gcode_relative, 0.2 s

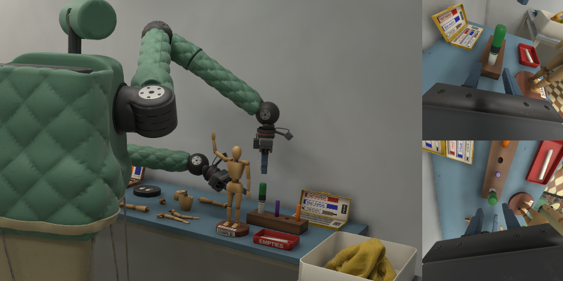R 548 -533 209, -1 0 -100, -99 -14 1, 42. L 569 -451 104, -22 -89 -41, -97 25 0, 46. Base. Camera -1552 -742 691, 97 19 -18, 20 -98 5

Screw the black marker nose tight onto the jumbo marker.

T1 G91 G1 X0.4 Y-0.1 Z19.6
T2 G91 G1 X2.8 Y13.6 Z7.0
